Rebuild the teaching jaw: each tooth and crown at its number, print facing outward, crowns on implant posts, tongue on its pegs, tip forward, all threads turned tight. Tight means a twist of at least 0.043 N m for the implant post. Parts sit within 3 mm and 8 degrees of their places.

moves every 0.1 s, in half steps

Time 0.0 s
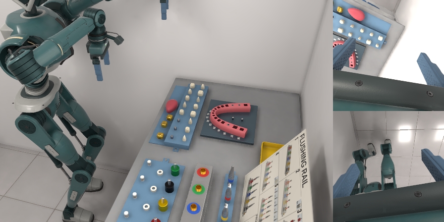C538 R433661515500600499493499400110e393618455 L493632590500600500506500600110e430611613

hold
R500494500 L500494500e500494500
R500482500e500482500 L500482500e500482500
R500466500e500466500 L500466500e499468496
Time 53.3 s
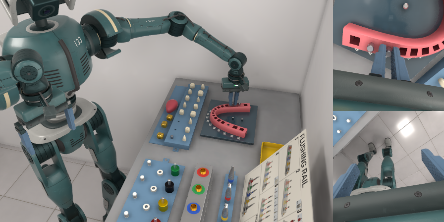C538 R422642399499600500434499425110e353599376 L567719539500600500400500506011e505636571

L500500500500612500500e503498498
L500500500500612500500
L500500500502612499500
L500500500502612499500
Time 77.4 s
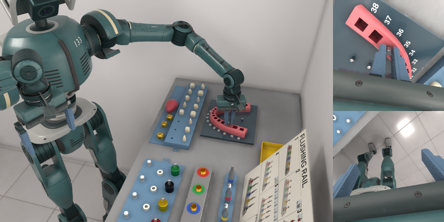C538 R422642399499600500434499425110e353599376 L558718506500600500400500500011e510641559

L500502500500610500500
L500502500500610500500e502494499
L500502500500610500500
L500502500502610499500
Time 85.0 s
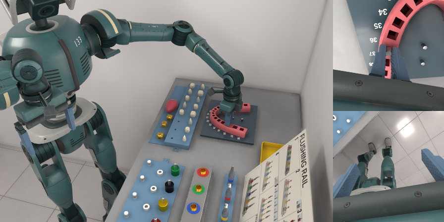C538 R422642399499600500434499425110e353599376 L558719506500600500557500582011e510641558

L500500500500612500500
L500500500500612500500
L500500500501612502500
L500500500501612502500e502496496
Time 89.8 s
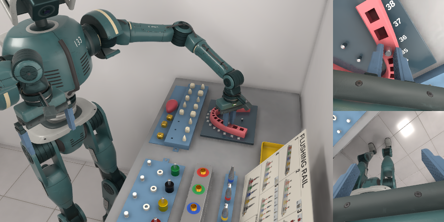C538 R422642399499600500434499425110e353599376 L558719505500600500408500461019e510642558

L500500500500496500500
L500500500500500500481
hold
hold
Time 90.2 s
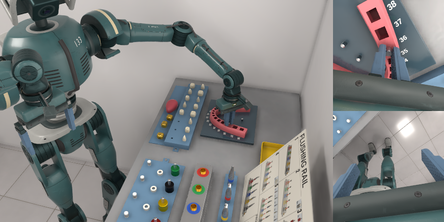C538 R422642399499600500434499425110e353599376 L558719505500600500409500459011e510642559

hold
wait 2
L500500500500546500500
L500500500500594500500
L500500500500612500500
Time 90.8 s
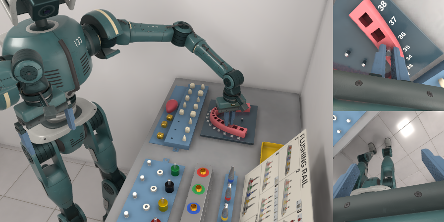C538 R422642399499600500434499425110e353599376 L558719505500600500400500491011e510642559

L500500500500612500500e502494499
L500500500500612500500
L500500500502612499500
L500500500502612499500
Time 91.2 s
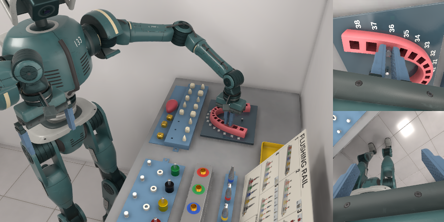C538 R422642399499600500434499425110e353599376 L558719505500600499419500559011e510641559

L500500500500612500500
L500500500500612500500e502494499
L500500500502612499500
L500500500502612499500
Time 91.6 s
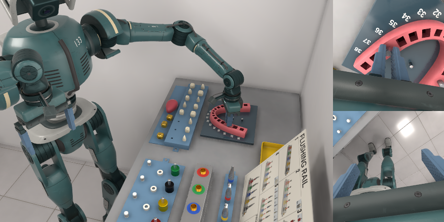C538 R422642399499600500434499425110e353599376 L558719506500600500489500599011e510641558

L500500500500612500500
L500500500500612500500
L500500500502612499500e500496500
L500500500502612499500
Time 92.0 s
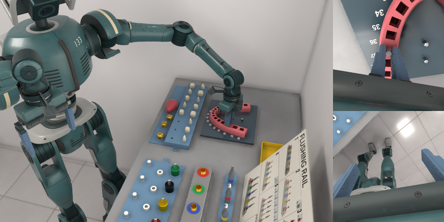C538 R422642399499600500434499425110e353599376 L558719506500600500573500568011e510641558

L500500500500612500500
L500500500500612500500
L500500500502612499500e500496500
L500500500502612499500
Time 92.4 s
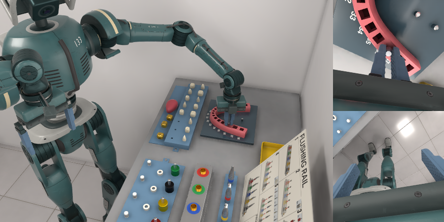C538 R422642399499600500434499425110e353599376 L558719506500600500600500503011e510641558

L500500500500612500500
L500500500500614500500
L500500500500612500500e502494499
L500500500500612500500
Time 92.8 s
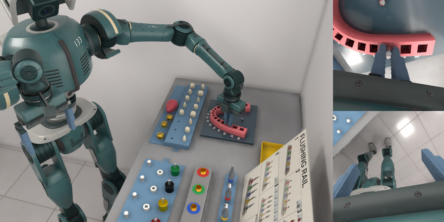C538 R422642399499600500434499425110e353599376 L558720506500600500562500421011e510641558

L500500500500612500500
L500500500500612500500
L500500500500612500500
L500500500500612500500
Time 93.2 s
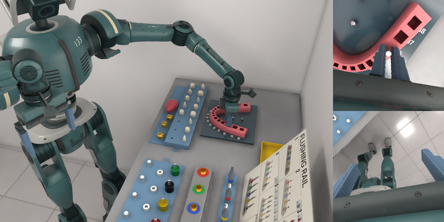C538 R422642399499600500434499425110e353599376 L558720506500600500484500401011e510641558

L500500500500606500510e500494500
L500500500500568500508
hold
hold
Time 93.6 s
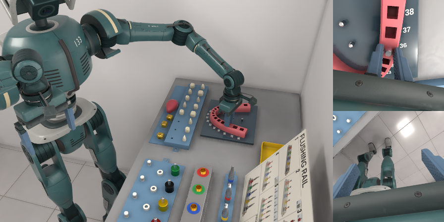C538 R422642399499600500434499425110e353599376 L558720506500600500438500422019e510640558

L500500500500492500500
L500500500499458498500
L500500500499420498500
L500500500500400500500
